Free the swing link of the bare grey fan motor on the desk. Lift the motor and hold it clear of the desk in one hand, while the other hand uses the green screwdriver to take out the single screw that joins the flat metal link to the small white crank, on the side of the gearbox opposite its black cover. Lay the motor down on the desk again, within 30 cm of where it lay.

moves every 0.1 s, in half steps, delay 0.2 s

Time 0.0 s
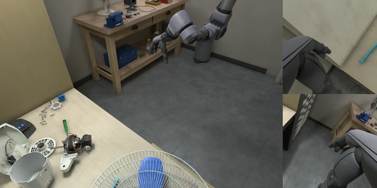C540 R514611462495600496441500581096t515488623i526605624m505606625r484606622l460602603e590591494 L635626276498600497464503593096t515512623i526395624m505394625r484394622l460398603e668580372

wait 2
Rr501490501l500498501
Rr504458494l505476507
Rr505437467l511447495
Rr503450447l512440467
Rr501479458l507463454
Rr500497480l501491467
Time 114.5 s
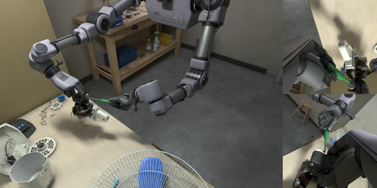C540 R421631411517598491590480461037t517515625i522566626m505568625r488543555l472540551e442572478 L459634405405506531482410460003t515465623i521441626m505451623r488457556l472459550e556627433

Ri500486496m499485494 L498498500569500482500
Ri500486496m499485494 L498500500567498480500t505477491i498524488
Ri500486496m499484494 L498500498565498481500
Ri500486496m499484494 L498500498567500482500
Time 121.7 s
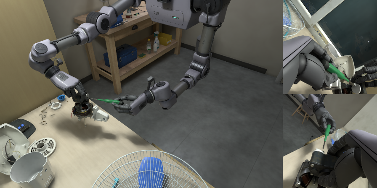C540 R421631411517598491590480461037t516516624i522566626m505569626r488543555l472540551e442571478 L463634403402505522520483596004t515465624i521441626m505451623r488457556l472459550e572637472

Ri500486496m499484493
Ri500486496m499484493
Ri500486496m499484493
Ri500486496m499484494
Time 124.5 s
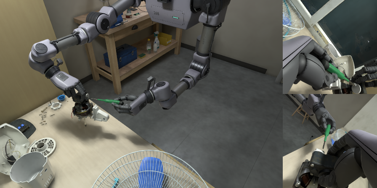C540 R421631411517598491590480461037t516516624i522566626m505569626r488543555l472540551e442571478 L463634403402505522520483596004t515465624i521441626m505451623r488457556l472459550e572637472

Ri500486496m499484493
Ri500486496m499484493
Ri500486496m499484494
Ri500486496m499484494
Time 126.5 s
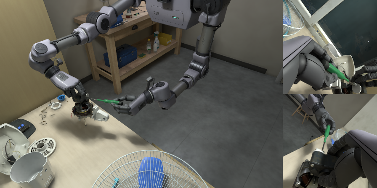C540 R421631411517598491590480461037t516516624i522566626m505569625r488543555l472540551e442571478 L462634403402505522520483596004t515465624i521441626m505451623r488457556l472459550e571637472

Ri500486496m499484494
Ri500486496m499484494
Ri500486496m499484493
Ri500486496m499484493
Ri500486495m499484493
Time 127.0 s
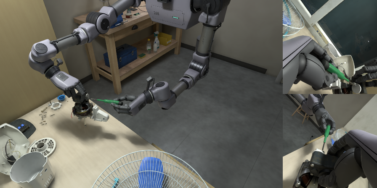C540 R421631411517598491590480461037t516516624i522566626m505569626r488543555l472540551e442571478 L462635403402505522520483596004t515465624i521441626m505451623r488457556l472459550e571637472

Ri500486495m499484493 Lt502485495
Ri500486495m499484493
Ri500486496m499484493
Ri500486496m499484493
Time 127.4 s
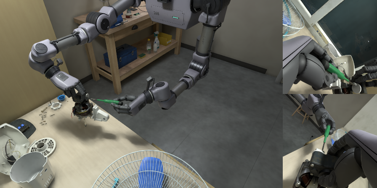C540 R421631411517598491590480461037t516516624i522566625m505569625r488543555l472540551e442571478 L462635403402505522520483596004t515465624i521441626m505451623r488457556l472459550e571637472

Ri500486496m499484493
Ri500486496m499484493
Ri500486496m499484493
Ri500486496m499484493
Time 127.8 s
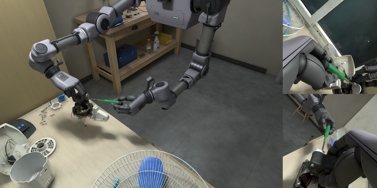C540 R421631411517598491590480461037t516516624i522566626m505569625r488543555l472540551e442571478 L462634403402505522520483596004t515465624i521441626m505451623r488457556l472459550e571637472

Ri500486496m499484494
Ri500486496m499484494
Ri500486495m499484493
Ri500486495m499484493
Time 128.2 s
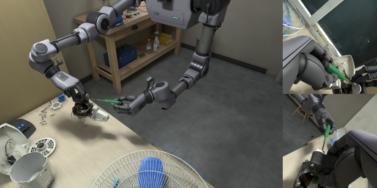C540 R421631411517598491590480461037t516516624i522566626m505569626r488543555l472540551e442571478 L462634403402505522520483596004t515465624i521441626m505451623r488457556l472459550e571637472

Ri500486496m499484493
Ri500486496m499484493
Ri500486496m499484493
Ri500486496m499484493
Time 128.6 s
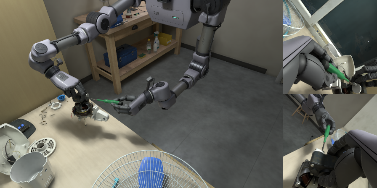C540 R421631411517598491590480461037t516516624i522566626m505569625r488543555l472540551e442571478 L462635403402505522520483596004t515465624i521441626m505451623r488457556l472459550e571637472

Ri500486496m499484493
Ri500486495m499484493
Ri500486495m499484493
Ri500486496m499484493
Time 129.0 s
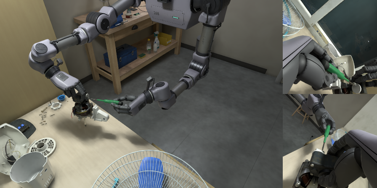C540 R421631411517598491590480461037t516516624i522566626m505569625r488543555l472540551e442571478 L462635403402505522520483596004t515465624i521441626m505451623r488457556l472459550e571637472

Ri500486496m499484493
Ri500486496m499484493
Ri500486496m499484494
Ri500486496m499484494
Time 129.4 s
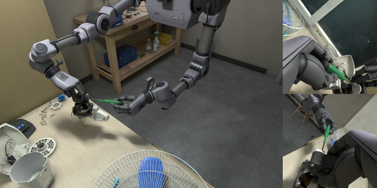C540 R421631411517598491590480461037t516516624i522566626m505569625r488543555l472540551e442571478 L462635403402505522520483596004t515465624i521441626m505451623r488457556l472459550e571637472

Ri500486496m499484494
Rt502533491i500486495m499484493
Ri500486495m499484493
Ri500486496m499484493
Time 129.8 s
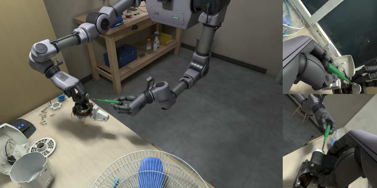C540 R421631411517598491590480461037t516516624i522566626m505569626r488543555l472540551e442571478 L462635403402505522520483596004t515465624i521441626m505451623r488457556l472459550e571637472

Ri500486496m499484493
Ri500486496m499484493
Ri500486496m499484493
Ri500486496m499484493
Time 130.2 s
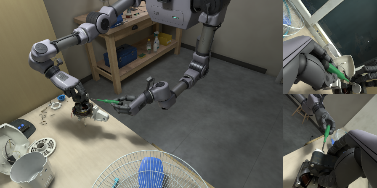C540 R421631411517598491590480461037t516516624i522566626m505569625r488543555l472540551e442571478 L462635403402505522520483596004t515465624i521441626m505451623r488457556l472459550e571637472

Ri500486496m499484493
Ri500486495m499484493
Ri500486495m499484493
Ri500486495m499484493
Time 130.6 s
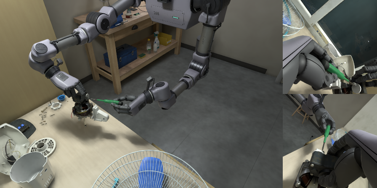C540 R421631411517598491590480461037t516516624i522566626m505569625r488543555l472540551e442571478 L462635403402505522520483596004t515465624i521441626m505451623r488457556l472459550e571637472

Ri500486496m499484493
Ri500486496m499484493
Ri500486496m499484493
Ri500486496m499484493
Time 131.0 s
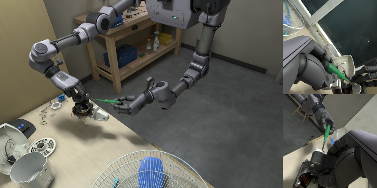C540 R421631411517598491590480461037t516516624i522566626m505569625r488543555l472540551e442571478 L462635403402505522520483596004t515465624i521441626m505451623r488457556l472459550e571637472

Ri500486496m499484493
Ri500486496m499484493
Ri500486496m499484494
Ri500486496m499484494
